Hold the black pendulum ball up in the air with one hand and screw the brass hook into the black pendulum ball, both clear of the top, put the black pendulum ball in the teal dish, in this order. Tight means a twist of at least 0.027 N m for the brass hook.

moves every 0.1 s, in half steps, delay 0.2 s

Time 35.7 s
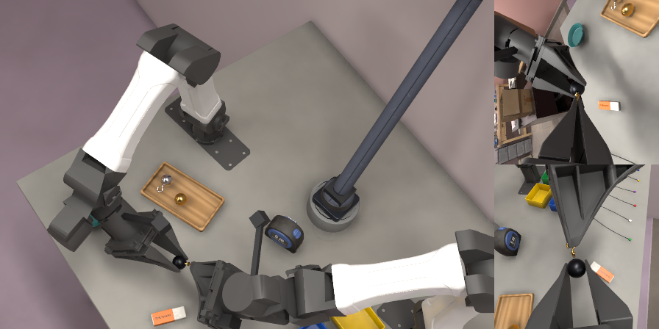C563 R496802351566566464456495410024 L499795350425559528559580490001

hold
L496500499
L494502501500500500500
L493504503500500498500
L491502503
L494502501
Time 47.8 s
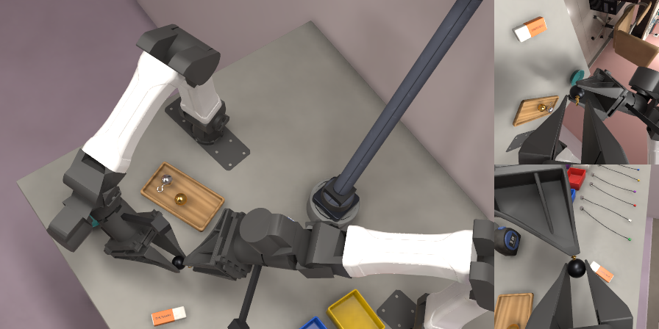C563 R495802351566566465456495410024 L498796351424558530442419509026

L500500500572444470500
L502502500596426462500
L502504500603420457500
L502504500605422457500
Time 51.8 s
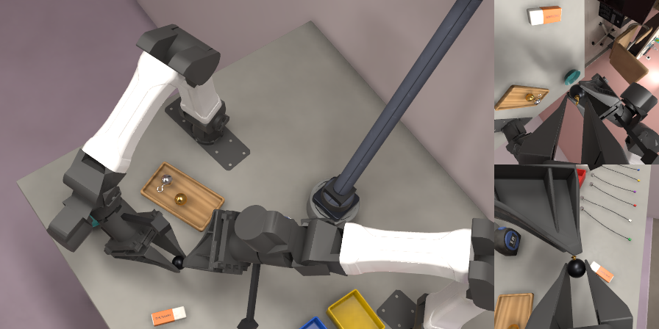C563 R495802351566566465456495410024 L498796351424558530435430471026

L502502502603422457500
L502502502603420457500
L502502500603420457500
L502502500605420459500
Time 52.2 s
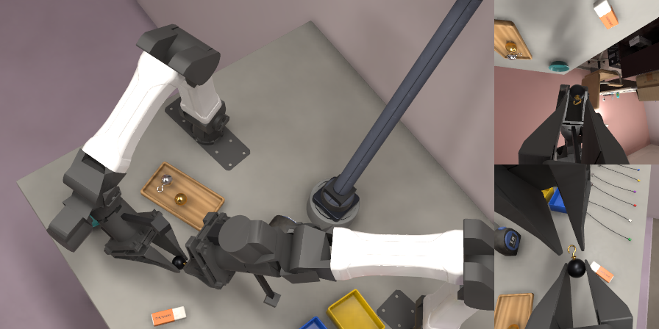C563 R495802351566566465456495410024 L498796351424558530456488411026

L500500500605420459500
L500500502605420459500
L500500502605422459491
L500500502605422459500
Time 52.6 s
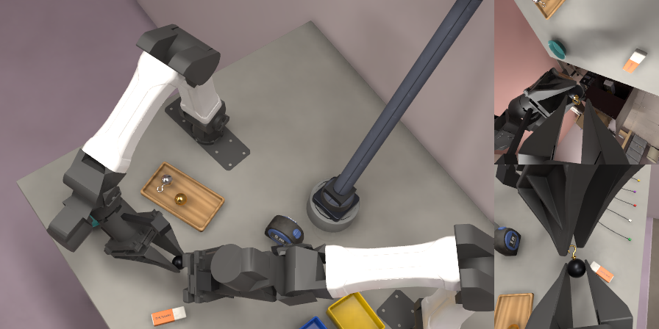C563 R495802351566566465456495410024 L498796351424558529511555417026

L498496500598426462483
L498494500567450475500
hold
L500498500509494497500
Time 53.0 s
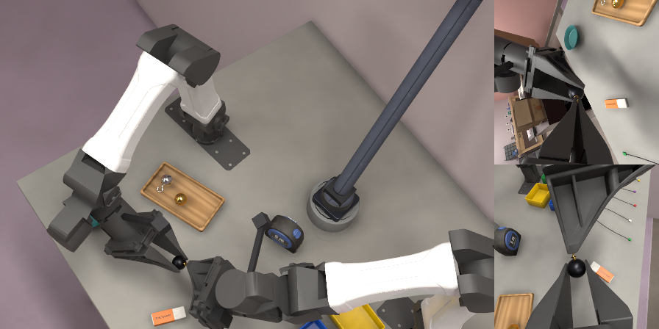C563 R495802351566566465456495410024 L498796351425559530556581481001

L500498500495502503500
L500498502465528516500
L500498500428556530500
L498500500404574538500
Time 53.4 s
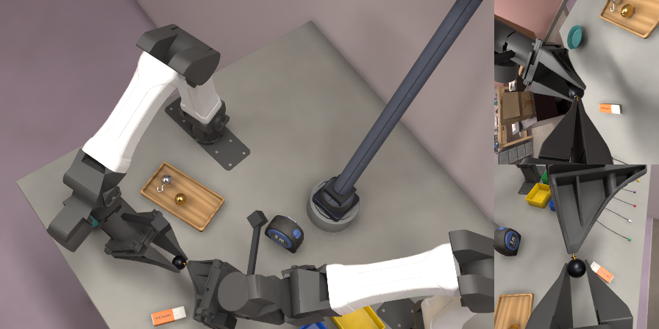C563 R496802351566566464456495410024 L498796351425558530557581486001

L498500500397578541500
L498500500397578541500
L500500500397580541500
L500500500395580541500
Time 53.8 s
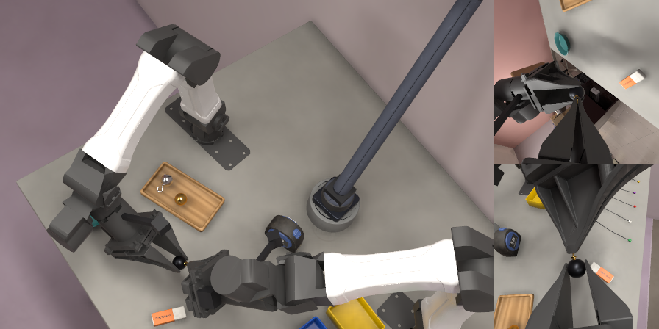C563 R496802351567566464456495410024 L498796351424558530517561423001

L500502500395580541500
L500502500395580541500
L500502500395580541500
L502502500395580541500
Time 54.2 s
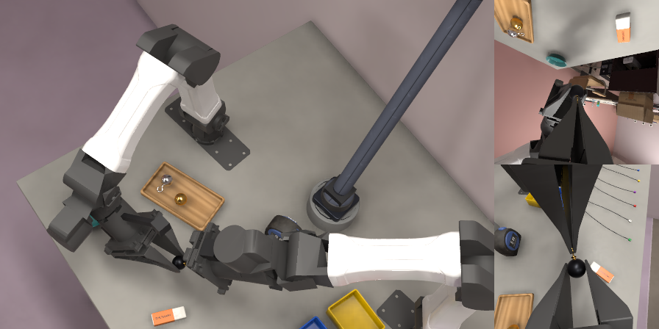C563 R496802351566566464456495410024 L498796351424558530461497408001

L502502500395580541500
L502502500396580539500
L502502500402574538500
L502502500433550525500
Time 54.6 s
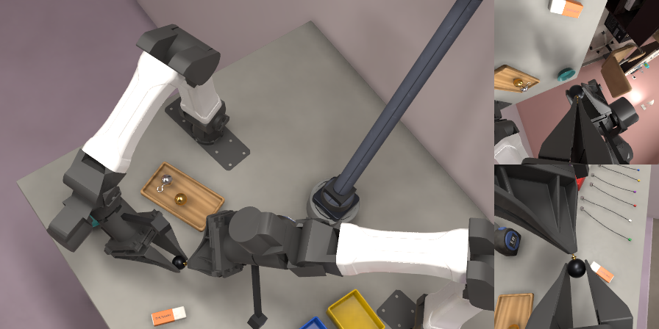C563 R496802351566566465456495410024 L498796351424558530435434462001

L502502500468524511500
L502502498491506503500
hold
hold
